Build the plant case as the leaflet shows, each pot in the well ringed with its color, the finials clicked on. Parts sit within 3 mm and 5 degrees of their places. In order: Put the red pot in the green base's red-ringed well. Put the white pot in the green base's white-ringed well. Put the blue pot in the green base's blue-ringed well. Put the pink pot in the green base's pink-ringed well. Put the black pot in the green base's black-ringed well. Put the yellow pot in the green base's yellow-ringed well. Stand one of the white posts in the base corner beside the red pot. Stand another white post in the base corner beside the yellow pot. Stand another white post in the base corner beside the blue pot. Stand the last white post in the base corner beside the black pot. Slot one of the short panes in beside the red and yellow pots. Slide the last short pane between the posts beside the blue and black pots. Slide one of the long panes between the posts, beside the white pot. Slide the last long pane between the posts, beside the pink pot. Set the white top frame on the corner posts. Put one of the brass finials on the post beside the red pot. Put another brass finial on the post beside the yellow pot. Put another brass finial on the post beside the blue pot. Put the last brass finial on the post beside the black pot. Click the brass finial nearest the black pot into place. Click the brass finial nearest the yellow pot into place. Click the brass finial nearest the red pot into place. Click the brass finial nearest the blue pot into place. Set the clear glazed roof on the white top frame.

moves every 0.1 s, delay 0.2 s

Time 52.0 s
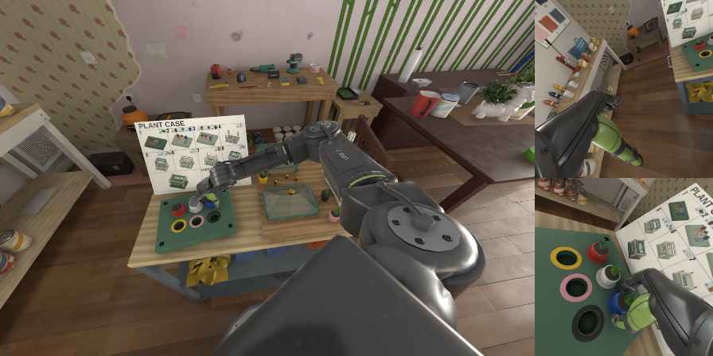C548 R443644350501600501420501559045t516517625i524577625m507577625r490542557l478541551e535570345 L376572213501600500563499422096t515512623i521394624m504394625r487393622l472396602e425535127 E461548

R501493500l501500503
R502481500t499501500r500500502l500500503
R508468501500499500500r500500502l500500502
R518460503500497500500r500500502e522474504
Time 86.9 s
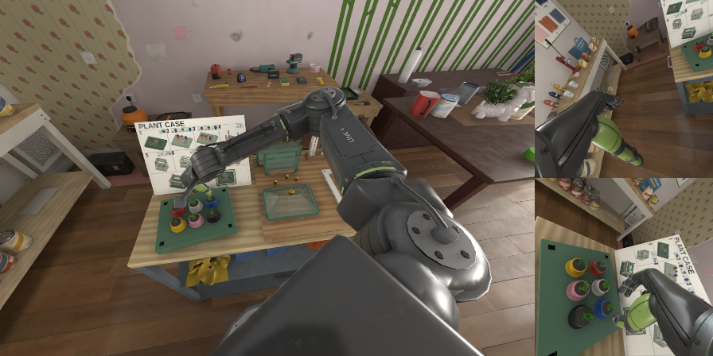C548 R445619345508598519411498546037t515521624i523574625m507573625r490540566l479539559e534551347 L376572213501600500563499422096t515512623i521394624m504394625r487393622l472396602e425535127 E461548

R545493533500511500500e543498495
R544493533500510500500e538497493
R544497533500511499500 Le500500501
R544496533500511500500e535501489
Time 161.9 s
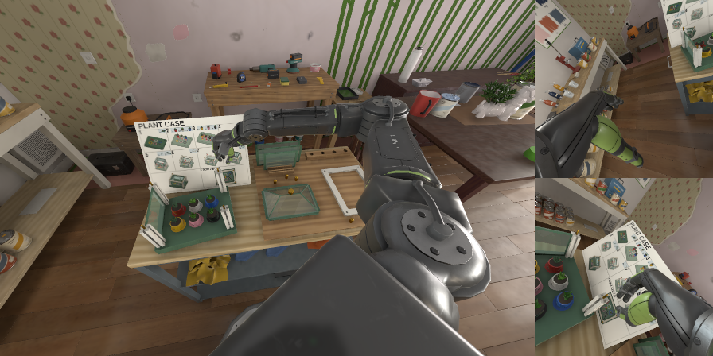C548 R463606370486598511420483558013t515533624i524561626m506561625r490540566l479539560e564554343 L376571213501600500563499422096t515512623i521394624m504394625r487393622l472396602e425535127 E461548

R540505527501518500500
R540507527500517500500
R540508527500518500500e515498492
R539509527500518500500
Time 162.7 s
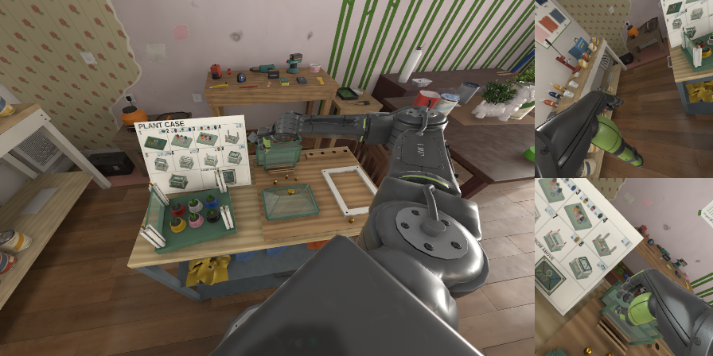C548 R498614394493598517462482591013t515533624i524561626m506561625r490540566l479539560e580556335 L376572213501600500563499422096t515512623i521394624m504394625r487393622l472396602e425535127 E461548

R527509518500512500500
R520507514500509499500
R514505509501506499500
R508503504501504500500
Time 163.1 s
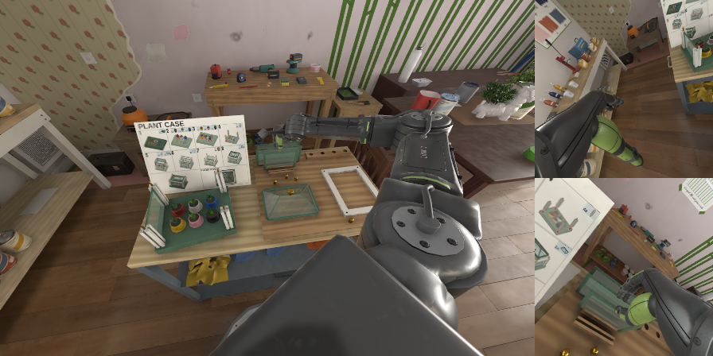C548 R511618404496598518482482597013t515533624i524561626m506561625r490540566l479539560e582558333 L376571213501600500563499422096t515512623i521394624m504394625r487393622l472396602e424535127 E461548

hold
hold
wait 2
R499499500
R498499500
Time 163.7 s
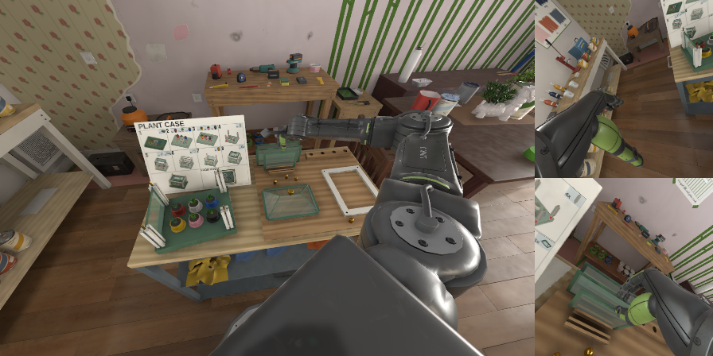C548 R514620405498598519487481597013t515533624i524561626m506561625r490540566l479539560e583558333 L376571213501600500563499422096t515512623i521394624m504394625r487393622l472396602e424535127 E461548

hold
R499499499
hold
hold
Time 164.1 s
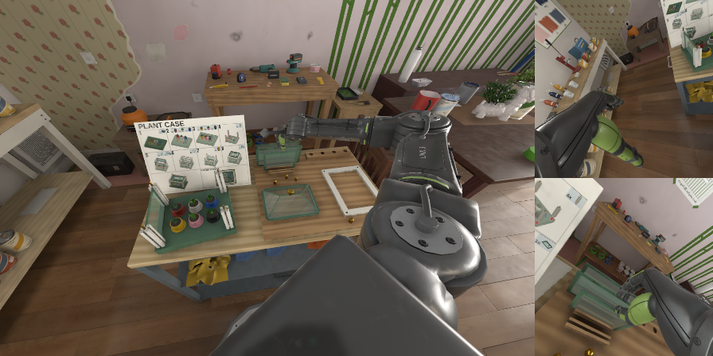C548 R514620405498598519487481597013t515533624i524561626m506561625r490540566l479539560e582558333 L376572213501600500563499422096t515512623i521394624m504394625r487393622l472396602e425535127 E461548

R500509498
R500519497501499500500
R500521497
R500516499
R500509500501500500500
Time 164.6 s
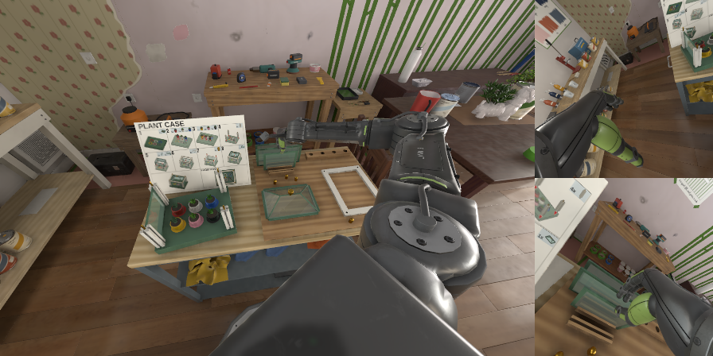C548 R513624405498598519486481597013t515533624i524561626m506561625r490540566l479539560e582559334 L376572213501600500563499422096t515512623i521394624m504394625r487393622l472396602e424535127 E461548

hold
R500499499
Rt500506500i500494500m500495500
hold
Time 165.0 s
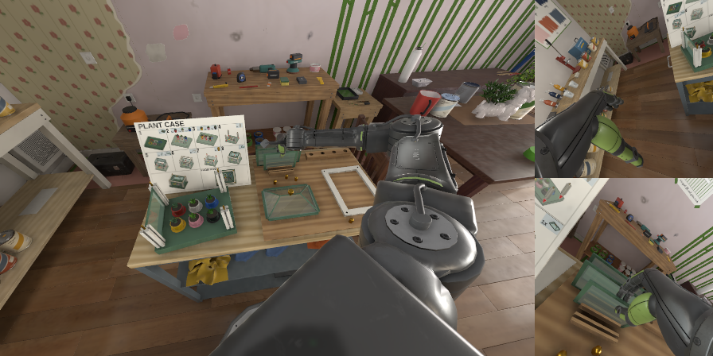C548 R513629405498598520486480597013t515533624i524561626m506561625r490540566l479539560e581561334 L376571213501600500563499422096t515512623i521394624m504394625r487393622l472396602e424535127 E461548

Rt500506500i500494500m500495500
Rt500505500i500493500m500495500
Rt500500499i500498500m500495500
Rt500503499i499497499m500499499
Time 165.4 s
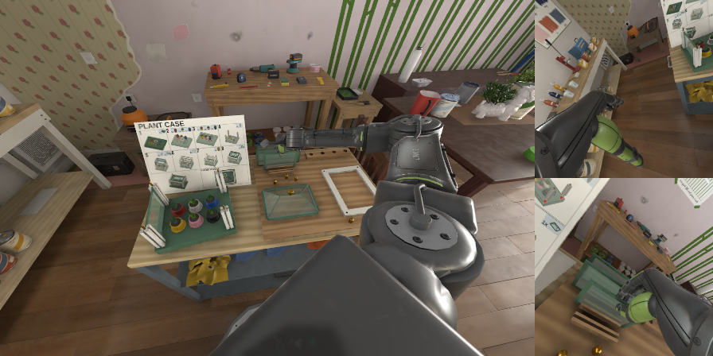C548 R513628405498598520486480597003t515538625i524556626m506556625r490540566l479539560e581561334 L376572213501600500563499422096t515512623i521394624m504394625r487393622l472396602e424535127 E461548

Rt503525489i496488494m499491494r500500499l500500499
Rt507545474i494478489m498482488r500500497l500500497
Rt510554458i492471482m498474482
Rt510552459r500500497l501500497
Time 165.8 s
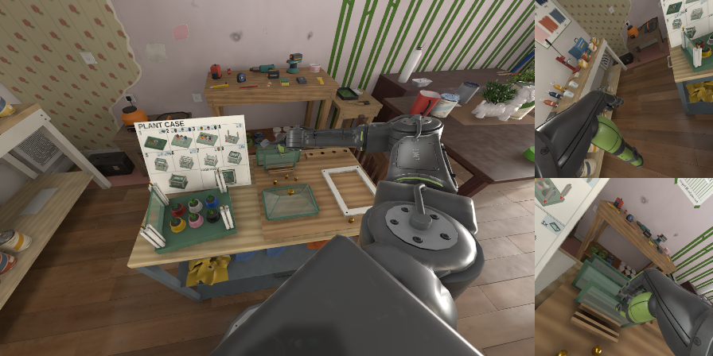C548 R513628405498598520486480597000t515539624i524553626m506554625r490540566l479539559e581561334 L376572213501600500563499422096t515512623i521394624m504394625r487393622l472396602e424535127 E461548

Ri492470482r500500497l501501498
Rt510551460l501501498
Rr500500497l500500498
R500497499l500500498
R500488499r500501497l500500498
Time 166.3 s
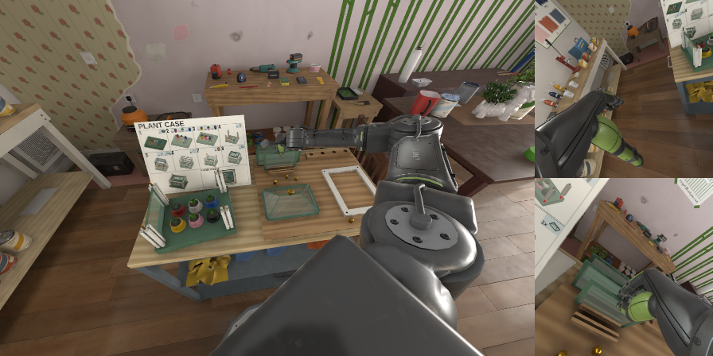C548 R513628405498598520486480597000t515542624i524553626m506554625r490540561l479540555e581561334 L376571213501600500563499422096t515512623i521394624m504394625r487393622l472396602e425535127 E461548

R500477500
R499469498500498500500r500501498l500501498e505489498
R496465495499496500500
R489466488499491499500r499501499
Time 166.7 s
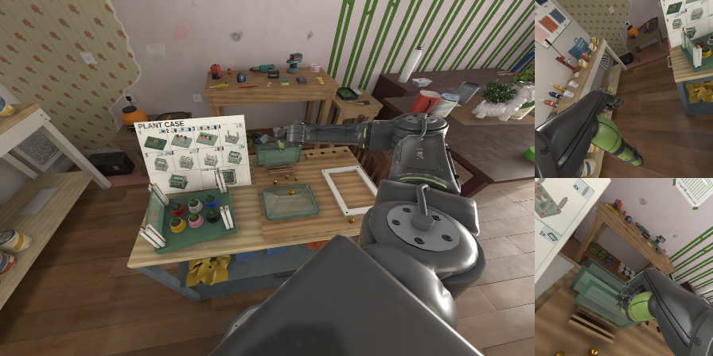C548 R513622404497598520485480597000t515542624i524553626m506554625r490541558l479540553e582559333 L376571213501600500563499422096t515512623i521394624m504394625r487393622l472396602e424535127 E461548

R483469482499485499500
R480475479499482499500
R481481479499482498500r500501499l500501499
R480485479499482498500
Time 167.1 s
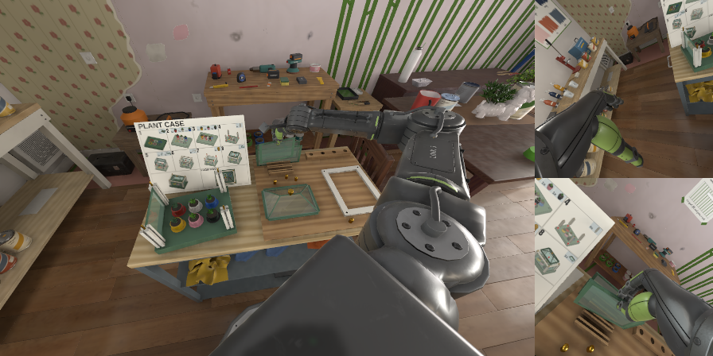C548 R508608399495598518469481593000t515542624i524553626m506554625r490542557l478541552e585555332 L376571213501600500563499422096t515512623i521394624m504394625r487393622l472396602e424535127 E461548

R480487479499482499500
R480488479499481499500
R480489479499481499500
R480490479499482499500
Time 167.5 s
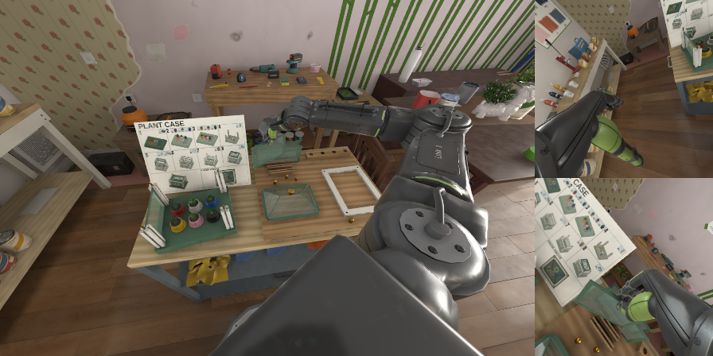C548 R499602389493599516444483581000t515542624i524553626m506554625r490542556l478542551e586554331 L376571213501600500563499422096t515512623i521394624m504394625r487393622l472396602e424535127 E461548

R480491478499482499500
R480491478499482499500
R480492479499482498500
R480492480498482498500e490495507 Le500500500
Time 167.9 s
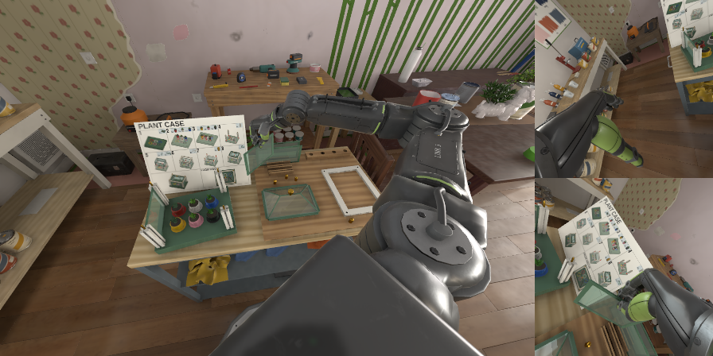C548 R490598380491599512424486563000t515542624i524553626m506554625r490542556l478542551e585553332 L376571213501600500563499422096t515512623i521394624m504394625r487393622l472396602e424535127 E461548

R480493480498482499500e490494506
R480493479499482499500
R480493478499482498500
R480492479499482499500
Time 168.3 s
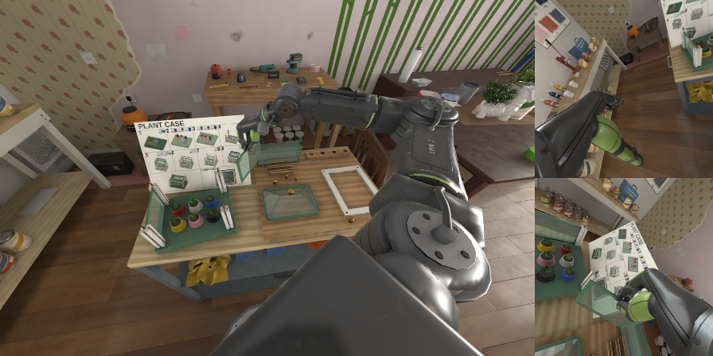C548 R481595371491599508409489540000t515542624i524553626m506554625r490542556l478542551e581552335 L376571213501600500563499422096t515512623i521394624m504394625r487393622l472396602e425535127 E461548

R481492480499482499500
R481493479499482498500
R480493479499482498500
R480493479498482499500
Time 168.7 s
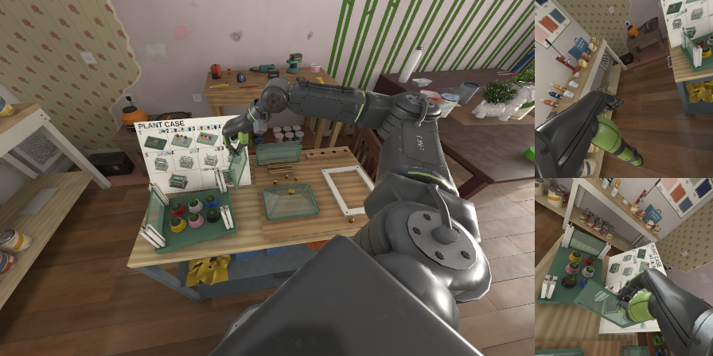C548 R472592361492600504401491514000t515542624i524553626m506554625r490542556l478542551e574551338 L376571213501600500563499422096t515512623i521394624m504394625r487393622l472396602e425535127 E461548

R480492479498482499500
R481491480499483499500
R483492482500485499500t510550461r500501500e477496507
R488494486499489499500e482496505
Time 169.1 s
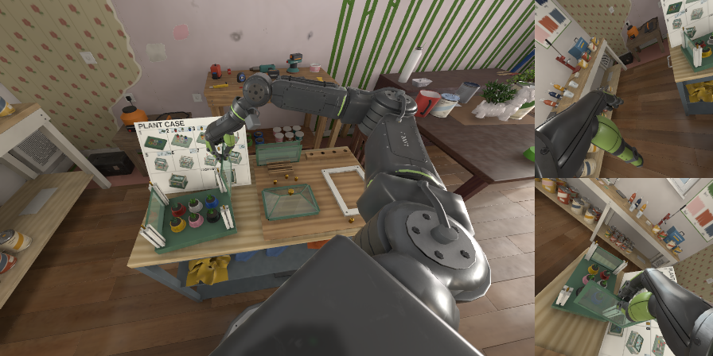C548 R463589352494600500401494486000t515542624i524553626m506554625r490542556l478542551e565551343 L376571213501600500563499422096t515512623i521394624m504394625r487393622l472396602e425535127 E461548

R493495491499493499500e487496503
R497498495500496500500
hold
R502498500
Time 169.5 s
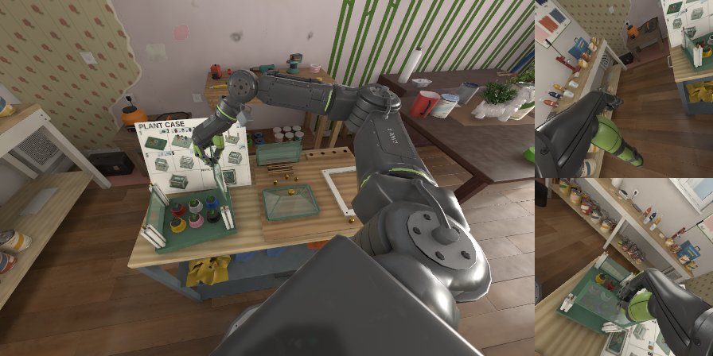C548 R458587346496600499404495471000t515542624i524553626m506554625r490543556l478542551e557549345 L376572213501600500563499422096t515512623i521394624m504394625r487393622l472396602e425535127 E461548

hold
hold
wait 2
R502500500
hold
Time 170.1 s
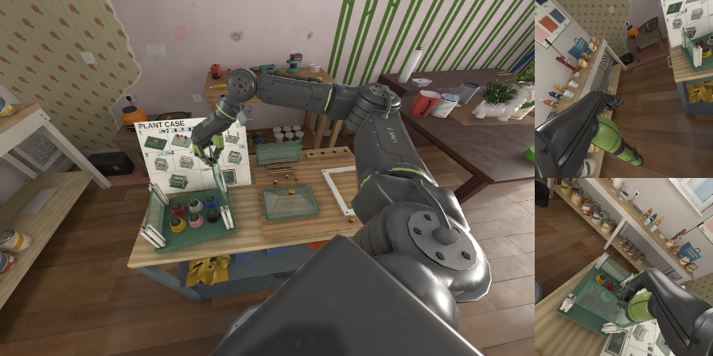C548 R458587346495600499404495471000t515542624i524553626m506554625r490543556l478542551e557549345 L376572213501600500563499422096t515512623i521394624m504394625r487393622l472396602e425535127 E461548

hold
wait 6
R502497499501500502500
R503496497501500505500
R503496497502501506500
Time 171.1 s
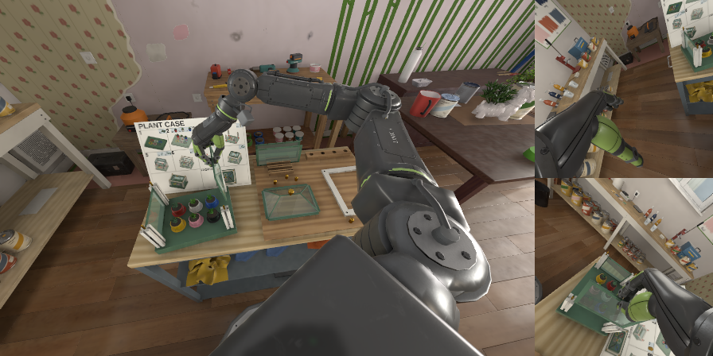C548 R459588346495600499404495471000t515542624i524553626m506554625r490543556l478542551e557549345 L376572213501600500563499422096t515512623i521394624m504394625r487393622l472396602e425535127 E461548

R504497497502501506500
R503498497501500506500
R502499498501500505500
R502505498
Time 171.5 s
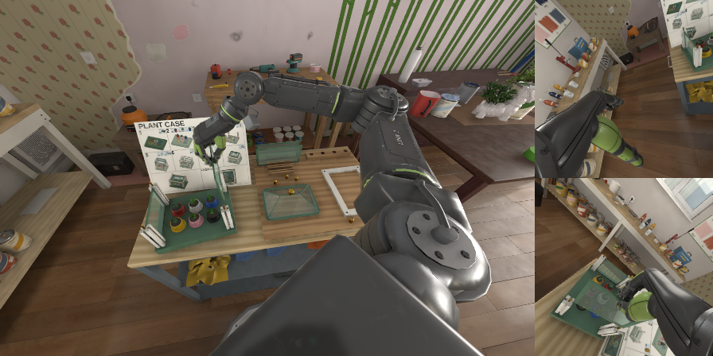C548 R459586345487599501405488472000t515542624i524553626m506554625r490543556l478542551e561550344 L376571213501600500563499422096t515512623i521394624m504394625r487393622l472396602e425535127 E461548

R501511499
R501514499
R501513499t509550462i492470481
R501511499
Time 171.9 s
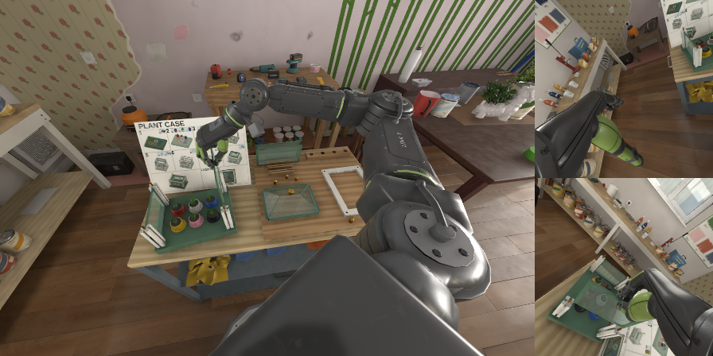C548 R459589345483599502405485472000t515542624i524553626m506554625r490543556l478542551e564552343 L376571213501600500563499422096t515512623i521394624m504394625r487393622l472396602e425535127 E461548

R501507499
R501506498
R501505499499500500500
R501505502498500500500
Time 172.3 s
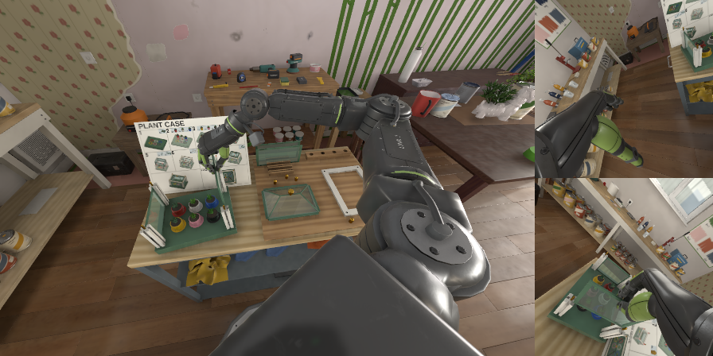C548 R459594345483599502405485471000t515542624i524553626m506554625r490543556l478542551e564554343 L376571213501600500563499422096t515512623i521394624m504394625r487393622l472396602e425535127 E461548

R500504504496500499500
R499504505495500499500
R498503506495500499500
hold
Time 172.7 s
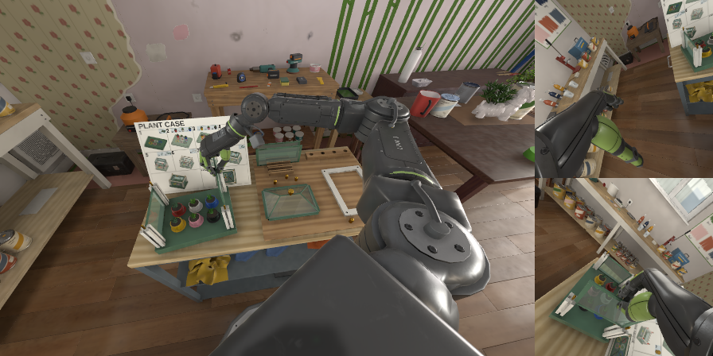C548 R459597345484599499405484472000t515542624i524553626m506554625r490543556l478542551e563555343 L376571213501600500563499422096t515512623i521394624m504394625r487393622l472396602e425535127 E461548

hold
hold
hold
hold
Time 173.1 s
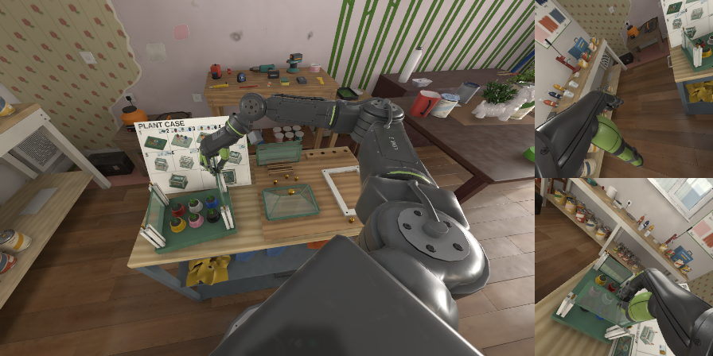C548 R459598346485599495405484473000t515542624i524553626m506554625r490543556l478542551e562556343 L376571213501600500563499422096t515512623i521394624m504394625r487393622l472396602e425535127 E461548

R501513500
R501528500e499506500
R501538500
R501539500
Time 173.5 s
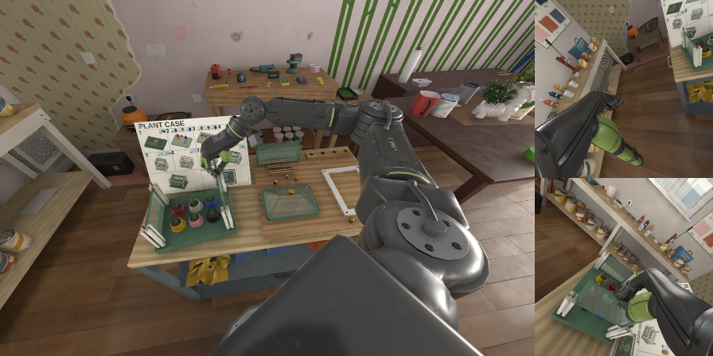C548 R459602347485599495405484473000t515542624i524553626m506554625r490543556l478542551e562557343 L376571213501600500563499422096t515512623i521394624m504394625r487393622l472396602e425535127 E461548

R501536499
R501528500
R501517500
R501508500
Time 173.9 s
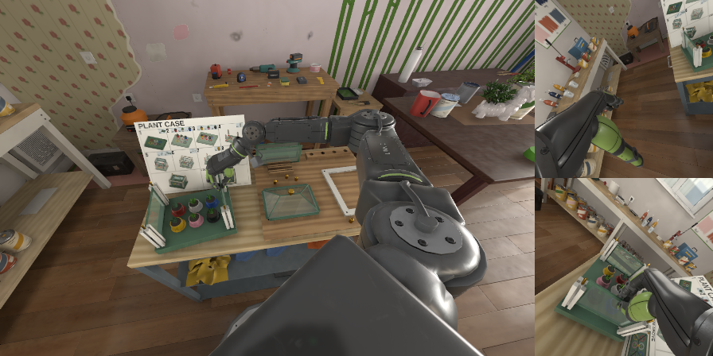C548 R459618346485599494405484473000t515542624i524553626m506554625r490543556l478542551e561562343 L376571213501600500563499422096t515512623i521394624m504394625r487393622l472396602e425535127 E461548

R501503500
hold
hold
Rt506541474i494477487m498480487
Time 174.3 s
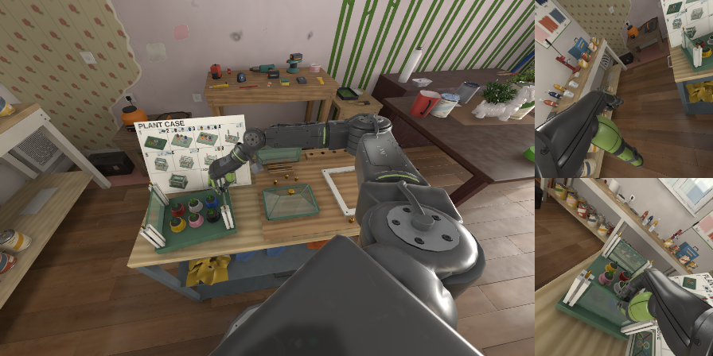C548 R459622347485599495405484473000t515542624i524553626m506554625r490543556l478542551e561565343 L376571213501600500563499422096t515512623i521394624m504394625r487393622l472396602e425535127 E461548

Rt501515494i498492497m499493497
Rt500499500i500501500m500501500
Rt500497500i500503500m500503500
Rt500496500i500505500m500505500
Rt500491499i500508499m500509499r500498503l500498503
Rt501492500m500507500r500497504l501497505
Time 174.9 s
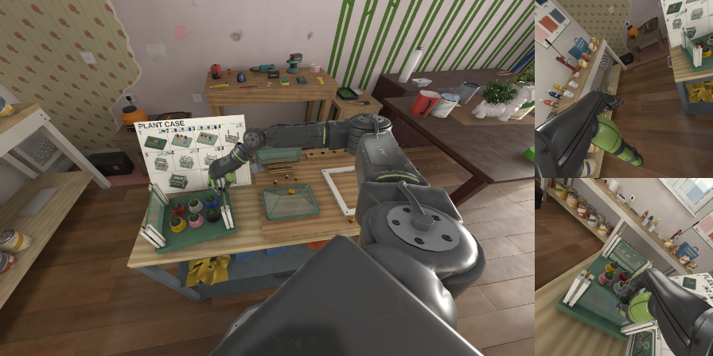C548 R459622347485599495405484473003t514538624i524556626m506557625r490543556l478542551e561565343 L376571213501600500563499422096t515512623i521394624m504394625r487393622l472396602e425535127 E461548

Rt501495501i500504500m500502501r500498507l500499503
R501497500m500499501r500500504l501499505
R502487500500501500500i500499500r500500503
R503476502500503500500t500501500r500500502l501499504
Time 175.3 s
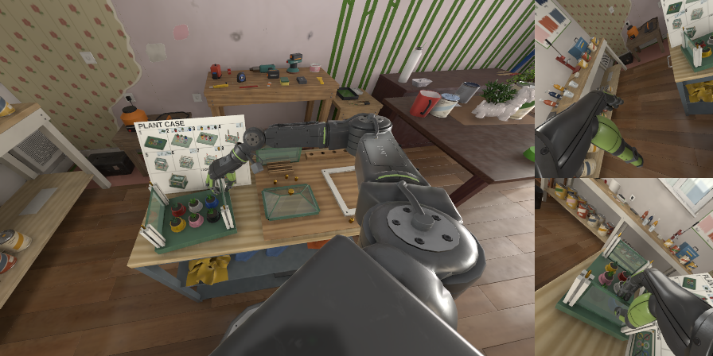C548 R459622347485599495405484473017t515531624i524563625m506563625r490540561l478540555e561565343 L376571213501600500563499422096t515512623i521394624m504394625r487393622l472396602e425535127 E461548

R510473510500508500500r500500502l500500502
R517476519500514500500t500502499r500500503l500500502
R520483523500517500500t500501500i500499500m500499500l500500501
R521490524500518500500t500501500e519488493
